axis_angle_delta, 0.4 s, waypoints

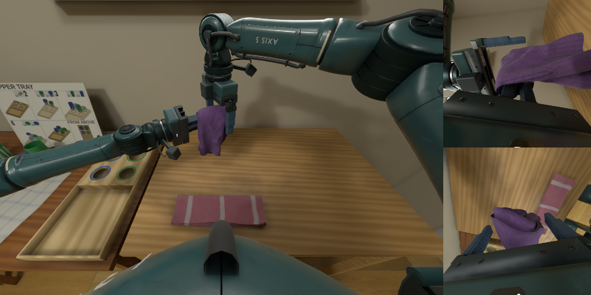R 498 7 352, 0 0 -100, -88 -48 0, 110. L 489 34 361, 48 -88 0, 29 15 -95, 12. Base. Head 0 43. Camera 112 0 596, 73 0 -68, 0 -100 0

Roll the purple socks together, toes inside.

right position: 0.0 0.0 -1.5; rotation: 0.90 -0.44 0.00 0.1
left position: 0.0 0.0 0.0; rotation: -0.72 0.69 0.04 0.1; gripper: 1.3
base: 0.0 0.0 0.0
head: 0.0 -0.1
